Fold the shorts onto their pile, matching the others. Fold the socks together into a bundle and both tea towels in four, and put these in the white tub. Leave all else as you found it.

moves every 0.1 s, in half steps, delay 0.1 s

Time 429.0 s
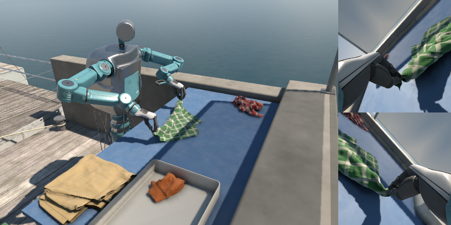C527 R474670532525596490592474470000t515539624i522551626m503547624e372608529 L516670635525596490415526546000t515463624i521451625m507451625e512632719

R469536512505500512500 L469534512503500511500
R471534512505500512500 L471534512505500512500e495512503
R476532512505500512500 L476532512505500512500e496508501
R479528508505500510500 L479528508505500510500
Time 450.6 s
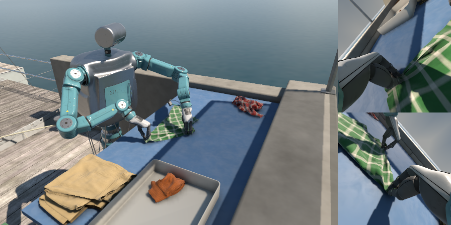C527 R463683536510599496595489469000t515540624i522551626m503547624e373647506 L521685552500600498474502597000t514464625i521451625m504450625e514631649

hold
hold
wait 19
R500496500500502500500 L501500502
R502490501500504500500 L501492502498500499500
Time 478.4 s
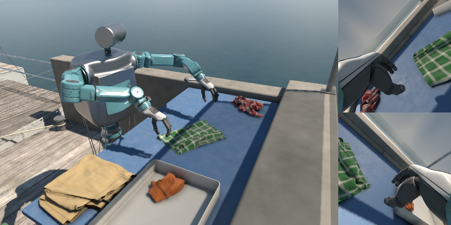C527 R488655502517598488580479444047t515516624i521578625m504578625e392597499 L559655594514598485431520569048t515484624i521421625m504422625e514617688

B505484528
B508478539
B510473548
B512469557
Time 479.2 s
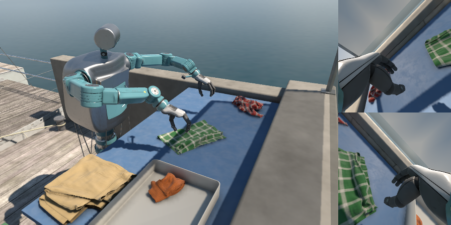C527 R516655512519598494593480470047t515516624i521578625m504578625e427597480 L556655621518598490413520546048t515484624i521421625m504422625e482617698

B517458577
B517459576
B516460573
B514463568
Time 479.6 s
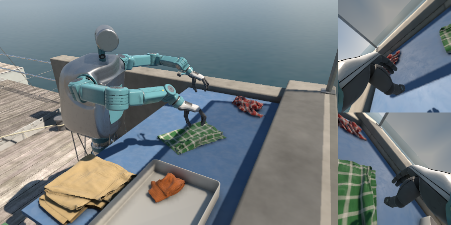C527 R534655526520598499598480492047t515516624i521578625m504578625e456597475 L548655641520598495405520524048t515484624i521421625m504422625e459617699

B513466562
B512470555
B510475546
B507480536
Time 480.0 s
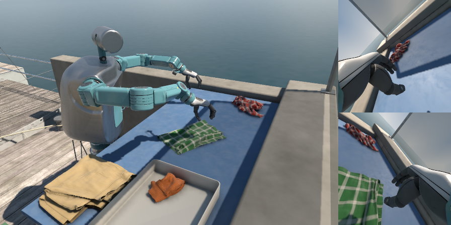C527 R545655539520598502598480509047t515516624i521578625m504578625e473597475 L539655654520598498402520508048t515484624i521421625m504422625e445617698

B504486525
B502493514
hold
hold
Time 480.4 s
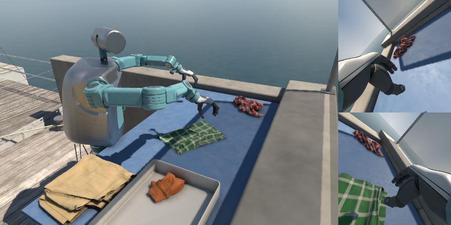C527 R550655546520598504596480517047t515516624i521578625m504578625e483597476 L534655660520598500402520500048t515484624i521421625m504422625e436617696

hold
hold
hold
hold
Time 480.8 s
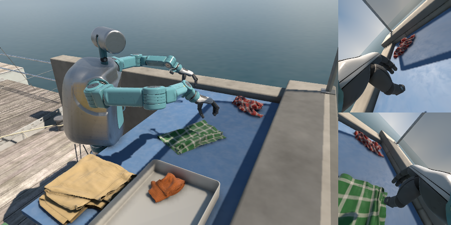C527 R550655546520598504596479517047t515516624i521578625m504578625e483597476 L534655661520598500402520500048t515484624i521421625m504422625e436617696

R513510500499504504500t500506500i500495500m500495500
R530522498500508506500t500511500i500490500m500489500
R548536500499512510500t500508500m500491500
R561544497498516514500t500509499i500495499m500498499
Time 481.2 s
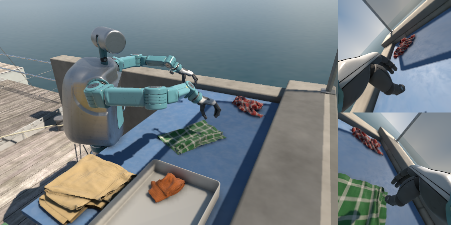C527 R554658545517599503598483513034t515523624i521571625m504571625e484599478 L534655661520598500402520500048t515484624i521421625m504422625e436617696

R568546497500518515500t500499500i500499500m500498500
R566546497500518515500t500502500i500497500m500497500
R553540497499516510500t500506499i500496500m500497500
R538528499498512508500t502521494i499487496m500493498
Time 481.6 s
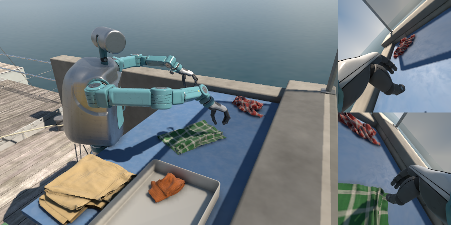C527 R567668545506600501600494500026t515526624i521567625m504568625e489605491 L534655661520598500402520500048t515484624i521421625m504422625e436617696

R519514499t500499500i500501500m499500500
R506504500500502500500t500505499i500496499m500496499
Rt499490503i500506502m500502501
hold
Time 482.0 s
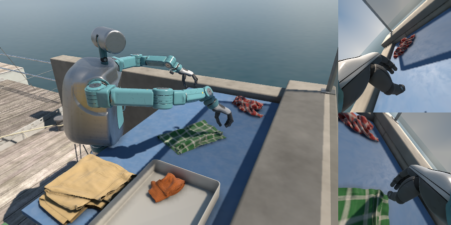C527 R570671545503600500600497496014t516534622i521562624m504564624e490608498 L534655661520598500402520500048t515484624i521421625m504422625e436617696

R500502500
R504506501500502500500
R506514500501506502500
R508522500501510504500
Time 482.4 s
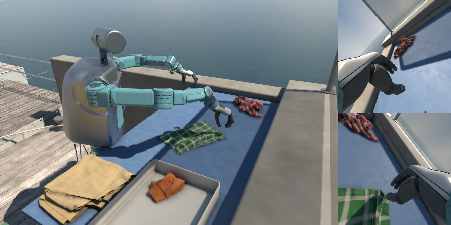C527 R571672545503600500600497494023t515528624i521566625m504566625e490609500 L534655661520598500402520500048t515484624i521421625m504422625e436617696

R510528503501512504500
R508532502499512502500
R504534501499510502500e498514527
R502532499500508500500
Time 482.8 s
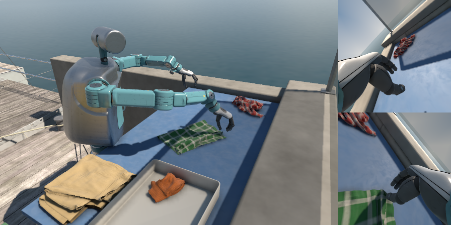C527 R572678545500600500599500487023t515528624i521566625m504566625e490613505 L534655661520598500402520500048t515484624i521421625m504422625e436617696

R500530500500506500500
R500528500500504500500
R500520500
hold
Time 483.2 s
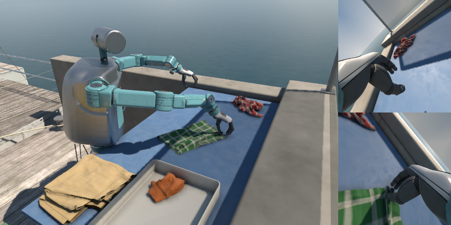C527 R573684545500600500599500483023t515528624i521566625m504566625e490616508 L534655661520598500402520500048t515484624i521421625m504422625e436617696

hold
R500500500
hold
Rt500502500i500498500m500498500
Rt500505500i500496500m500495500
hold
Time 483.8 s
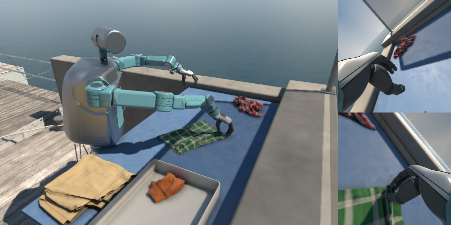C527 R572685545500600500599500483021t515529624i521565625m504565625e490617509 L534655661520598500402520500048t515484624i521421625m504422625e436617696

Rt500504500i500496500m500495500
Rt500504500i500496500m500495500
Ri500496500m500495500
Rt500504500i500496500m500495500
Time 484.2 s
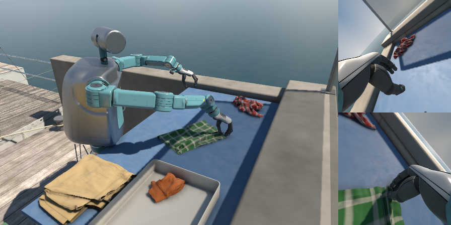C527 R572685545500600500599500483010t516534624i521560625m504558625e490617509 L534655661520598500402520500048t515484624i521421625m504422625e436617696

Rt500504500i500496500m500495500
Rt500504500i500496500m500495500
Rt499504500i500495500m500495500
Rt499504500i500495500m500495500
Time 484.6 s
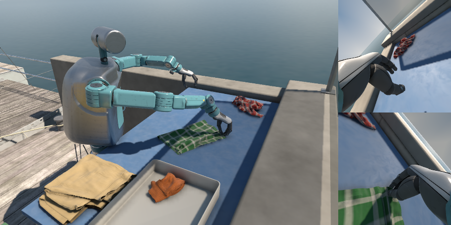C527 R572685545500600500599500483000t516539624i521555625m504552625e490617509 L534655661520598500402520500048t515484624i521421625m504422625e436617696

Rt500505500i500495500m500495500
Rt500507499i500494499m500495499
Rt500504499m500498499
Rt501518494i499489496m501493497
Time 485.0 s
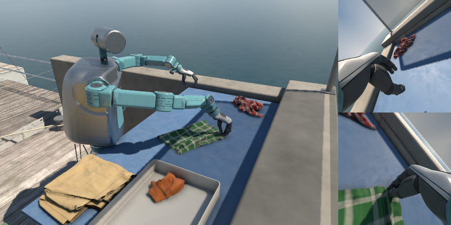C527 R572685545500600500599500483000t515539625i521552626m504548626e490617509 L534655661520598500402520500048t515484624i521421625m504422625e436617696

Rt503529487i498481491m501491495
Rt504538480i497475487m501488493
hold
hold
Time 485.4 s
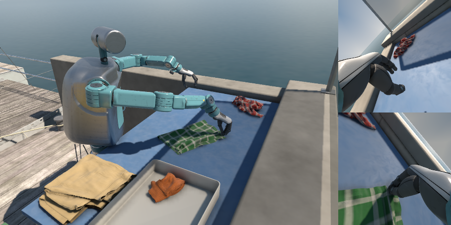C527 R572685545500600500599500483000t515545624i522550626m505544624e490617509 L534655661520598500402520500048t515484624i521421625m504422625e436617696

hold
R502496501
R502494499
R502490499
R501488498
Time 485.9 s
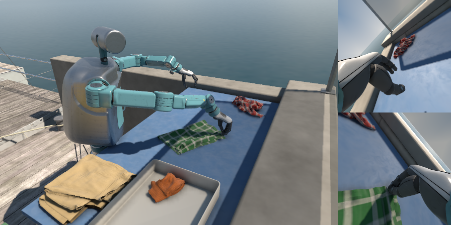C527 R573684545500600500599500483000t515545624i522551626m505544624e490617509 L534655661520598500402520500048t515484624i521421625m504422625e436617696

R501486496
R504486493
R505488491500502500500
R505492489
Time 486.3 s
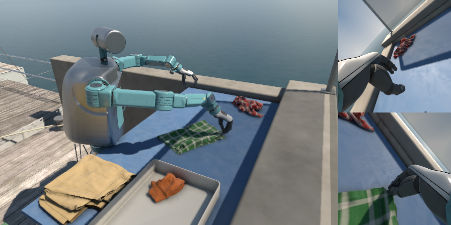C527 R573681544500600500599500483000t515545624i522551626m505544624e490615508 L534655661520598500402520500048t515484624i521421625m504422625e436617696

R508498486
R510502482
R510506482500502500500
R510508482
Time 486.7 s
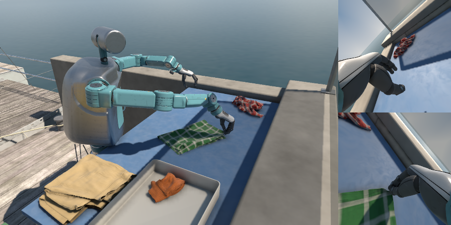C527 R575681541500600500598500482000t515545624i522551626m505544624e490615507 L534655661520598500402520500048t515484624i521421625m504422625e436617696

R508510488500502500500
R505510491
R502510494
R501508496
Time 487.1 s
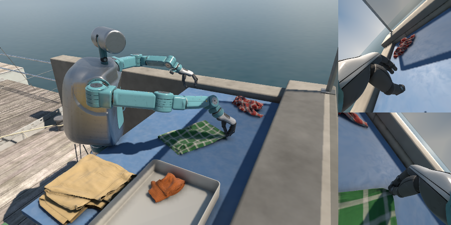C527 R576683538500600500598500481000t515545624i522551626m505544624e490617508 L534655661520598500402520500048t515484624i521421625m504422625e436617696

R501508498
R500506500
R500504500
hold
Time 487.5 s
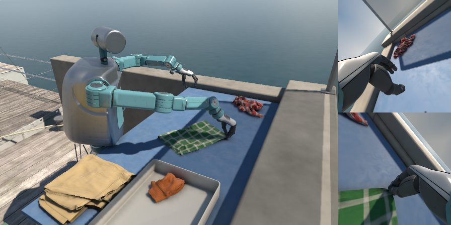C527 R577684538500600500598500481000t515545624i522551626m505544624e490618508 L534655661520598500402520500048t515484624i521421625m504422625e436617696

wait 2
Rt504527485i497480490m500495496
Rt502506495i499498497m499509501
Rt501481501i500517500m499524502
Rt501472501i501524500m500528502
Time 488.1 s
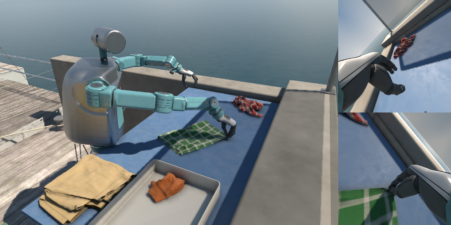C527 R577684538500600500598500481000t514546622i522552625m503548624e490618508 L534655661520598500402520500048t515484624i521421625m504422625e436617696

Rt502467502i499525500m501520502
Rt500482500i499514499m501513500
Rt500494500i499505500
hold
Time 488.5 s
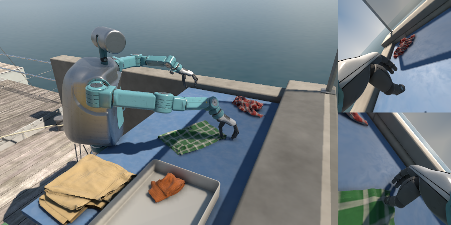C527 R577684538500600500598500481046t515515624i521577625m504574626e490618508 L534655661520598500402520500048t515484624i521421625m504422625e436617696

hold
Rt500501500
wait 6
R500494500
R500486500
R502478499500498500500
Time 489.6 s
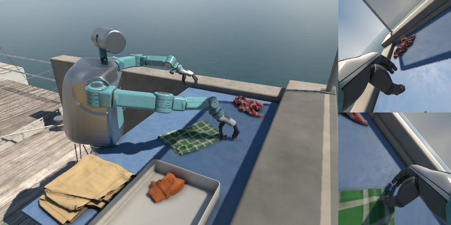C527 R577683538500600500598500481046t515516624i521578626m504577625e490617508 L534655661520598500402520500048t515484624i521421625m504422625e436617696

R502474499
R502474499500498500500
R502474501
R500480500
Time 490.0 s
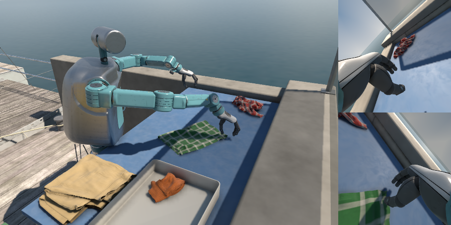C527 R577679538500600500598500482046t515516624i521578626m504577625e490615507 L534655661520598500402520500048t515484624i521421625m504422625e436617696

R500490500
hold
hold
hold
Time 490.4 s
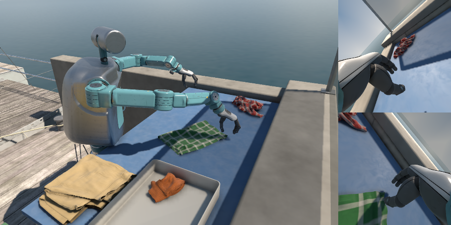C527 R577676538500600500598500482046t515516624i521578626m504577625e490614506 L534655661520598500402520500048t515484624i521421625m504422625e436617696

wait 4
R497498497500496500500 L498500493t500498500i500501500m500501500
R496494493500494500500 L496500484500498500500t500494499i500504500m500502499
R495490488500492500500e499484475 L493500473500496500500t500498500i500501500m500501500
R493486489501490498500 L490502464499496502500t500501500
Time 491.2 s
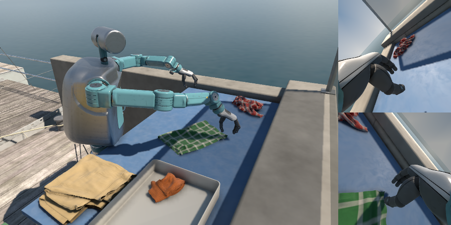C527 R577675537500600500599500485046t515516624i521578626m504577625e490612503 L534655658520598500402520499043t515481624i521423625m504423625e437617695

R489482486501488498500 L488502455499494502500
R486480483501484498500 L486502448500494500500
R484476478501480498500 L485502437500492500500
R482474478501478496500 L483504430501492502500
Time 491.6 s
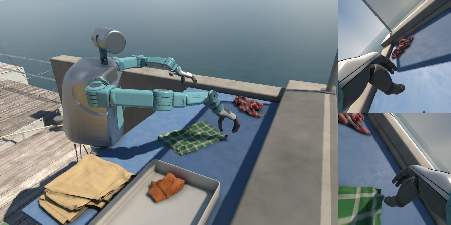C527 R574672533502600500600498496046t515516624i521578626m504577625e489608492 L531656648520598501402520495045t515483624i521423625m504423625e442619693

R479476479501478496500 L483504426501492502500
R479480479499478498500 L481504425499492502500
R479482481499478498500 L481506425499490502500e546508464
R477486480501478498500 L483506426501490502500
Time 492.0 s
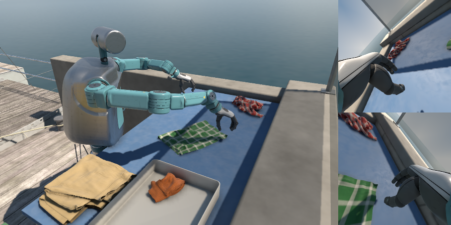C527 R570667529505600500599495512046t515516624i521578626m504577625e486606481 L527656633519598502402519488045t515483624i521423625m504423625e451622686

R477492480501478498500 L484504426501492502500
R479496481501480498500 L483506426499492502500
R477498485501482498500 L483508426499492502500
R475500484502482501500 L484508426499492504500
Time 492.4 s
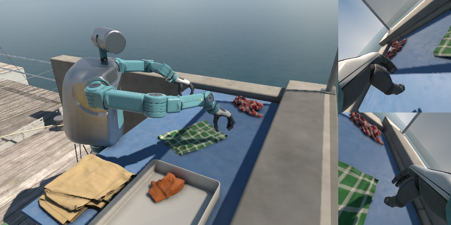C527 R565665525507600502596493527046t515516624i521578626m504577625e482606472 L524658617517598503403517482045t515483624i521423625m504423625e461625675

R473500486502482501500e482494470 L484508426499492504500e544506438
R473500486500482500500 L484508426499492504500
R472500489500484500500 L484508426499492504500
R469502491499484502500 L484510426499492504500
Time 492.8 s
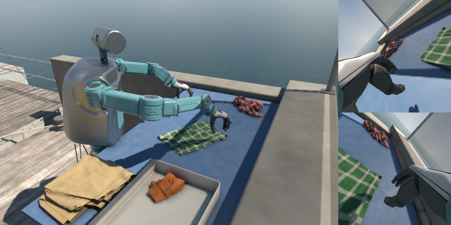C527 R560665522507600503591493540046t515516624i521578626m504577625e478605466 L520659601514599503404515476045t515483624i521423625m504423625e470627661

R467502492499482502500 L486510427499492504500
R465502492500482500500 L486510427499492504500
R465502492500484500500 L484512426499492504500e522498425
R462502493502484501500 L485512425499492504500e524478428
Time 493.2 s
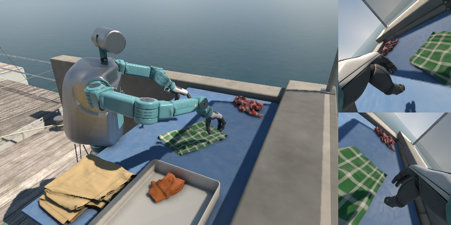C527 R552665520506600503586493551046t515516624i521578626m504577625e474605460 L517662585511599503405511470045t515483624i521423625m504423625e475629645

R461502497500482500500 L487510425499492504500e522466427
R461502497499482502500 L486512429499492502500e517464428
R465502498499486502500 L486510435499492502500e512468433
R469502499500488500500 L488510442499494504500e508474440
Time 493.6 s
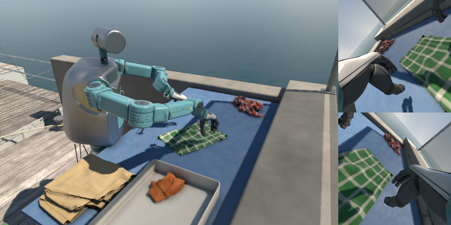C527 R544666519505600504579493561046t515516624i521578626m504577625e469606455 L514664570509600504407510464045t515483624i521423625m504423625e479622630

R473502500500488500500 L492508452499494504500e503478449
R477502499502490501500 L495508461e500488458
R484502499502494501500 L496504472498496499500
R489502501500496500500 L496504480
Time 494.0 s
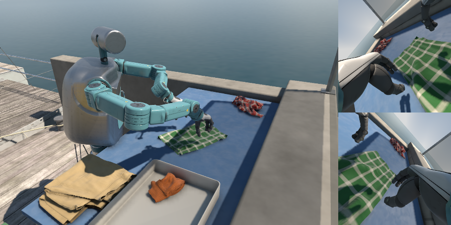C527 R539666519505600505574493567046t515516624i521578626m504577625e467606452 L513666560507600503408508460045t515483624i521423625m504423625e479619621

R494500500 L497502489
L499502496499500502500
R500500500 L500500500
hold
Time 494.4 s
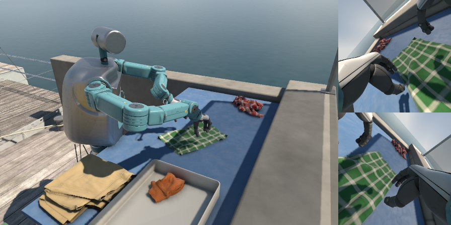C527 R538666519505600505573493568046t515516624i521578626m504577625e466606452 L512666558507600503409507459045t515483624i521423625m504423625e479619619

Rt500499500i500501500m500501500 L501500502t500501500i500499500m500499500
R503506505499500502500 L504506501
R506512508 L508512500
R507522512497500503500 L512520502499500502500t500501500
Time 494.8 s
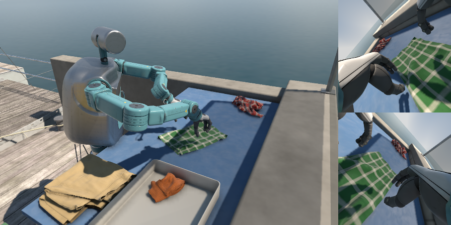C527 R538667519505600505573493568047t515516624i521578626m504578625e467606452 L513667558506600503409507459046t515484624i521422625m504422625e479620619

R508528515 L514526502499500504500
R509536517497498503500 L516536503498500506500
R510542516497500503500 L514542502496500505500
R505546510497500503500 L510546503497500503500
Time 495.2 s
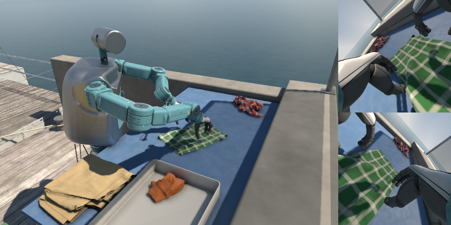C527 R539672522503600503573496568047t515516624i521578626m504578625e470608456 L515672558504600502409504459047t515484624i521422625m504422625e479622619

R501546504e511512514 L504546501
R500542500 L502542501
R500536500 L500536500
R501528498 L500528500
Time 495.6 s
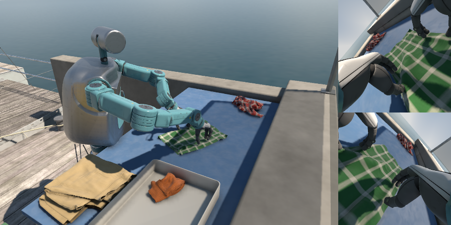C527 R540683524501600502573498568047t515516624i521578626m504578625e473612460 L517683559502600501409502459047t515484624i521422625m504422625e477628619

R500518500 L500518500
R500508500 L500508500
L500506500
hold
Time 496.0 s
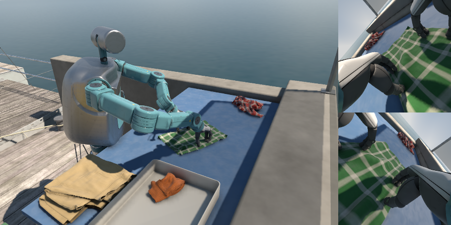C527 R540685524501600502573498568048t515515624i521578626m504578625e473613460 L517685559502600501409502459047t515484624i521422625m504422625e477629619

hold
Rt500505500i500494500m500495500 Lt501496500i500505500m500505500
hold
Rm500495500 Lm500505500
Rt500505500i500494500m500495500 Lt501496500i500504500m500505500
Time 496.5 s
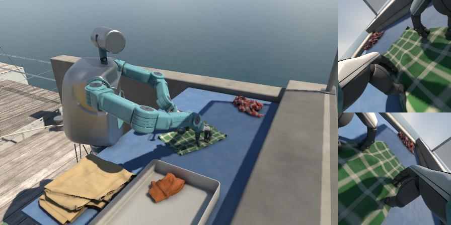C527 R540685524501600501573498568041t515517624i521573626m504573625e473613460 L516685559502600500409502459041t514483624i521426625m504426625e477629619

Ri500494500m500495500 Li500504500m500505500
Ri500494500m500495500 Lt501496500i500504500m500505500
R500508500500500500500t500505500i500494500m500495500 Lt500496500i500504500m500505500
Ri500494500m500495500 Lt500495500i500504500m500505500
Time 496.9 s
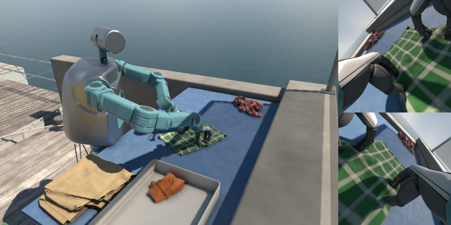C527 R540685524501600501573498568033t515519624i521567626m504568625e473613460 L516685559502600500409502459036t515482624i521430625m504432625e477629619

Rt500505500i500494500m500495500 Li500504500m500505500
Rt500506500i500494500m500495500 Lt501495500i500504500m500505500
Rt500506500i500493500m500495500 Lt501495500i500504500m500505500
Rt500507500i500493500m500495500 Lt501495500i500504500m500506500
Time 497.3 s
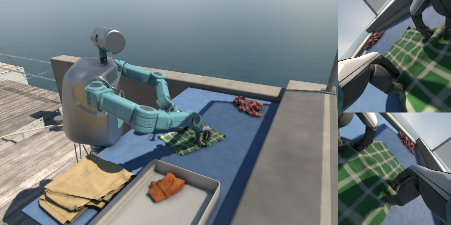C527 R540685524501600501573498568023t514523625i521559626m504561625e473613460 L516685559502600500409502459027t515479624i521436625m504438626e477629619

R501508498t501507500i500493500m500495500 Lt501494500i500504500m500506500
Rt501507500i500492499m500495500 Li500504500m500506500
Rt501507500i500492498m500495500 Lt500494500i500504500m500506499
Rt500508500m500495500 Lt500494500i500505500m500506499
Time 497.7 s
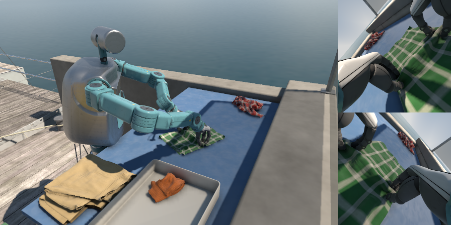C527 R540685524501600501573498568010t515527625i521551626m504555626e473613460 L516685559502600500409502459017t515475625i521440625m504445626e477629619

R500508500t500503500i500496499m500494500 Lt500494500i500505500m500506500
Rt500502499m500494500 Lt500493500i500505500m500505500
Rm500494500 Lt500493500i500505500m500505500
Rt502519495i499493497m501496497 Lt500492500i500505500
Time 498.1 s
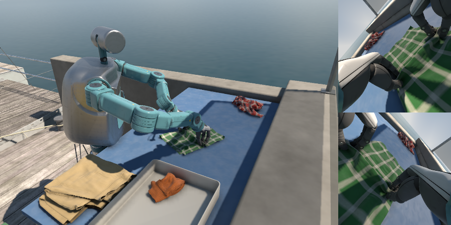C527 R540685524501600501573498568006t515528625i521548625m504550626e473613460 L517685559502600500409502459007t515470625i521446626m504450626e477629619

Rt503533489i498485493m501493495 Lt500498499i500506499m500504499
R499508498499500502500t505541482i497479489m501490493 Li500506498
Ri497478488 Lt501489497i500505498m500503498
Ri498476487 Lt503475492i499512495m501507496
